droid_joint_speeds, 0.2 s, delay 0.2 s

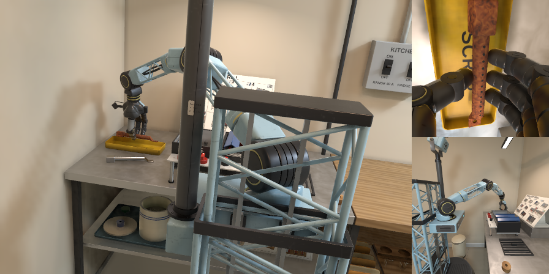R joints -34 63 21 54 -31 60 59, 763 616 72, 19 0 -98, 98 -2 19, 15, tips 0 -21 176, 30 17 178, 0 17 178, -30 17 178. Torso joints 481. Base. Camera -841 68 671, 94 12 -33, 16 -98 8

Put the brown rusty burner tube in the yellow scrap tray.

[0.00, 0.13, 0.01, -0.08, 0.05, 0.00, -0.04, 1.00, 0.000, 0.000, 0.000, 0.000, 0.000, 0.000, 0.000, 0.000, 0.000, 0.000, 0.000, 0.000, 0.000, 0.000, 0.000, 0.00]
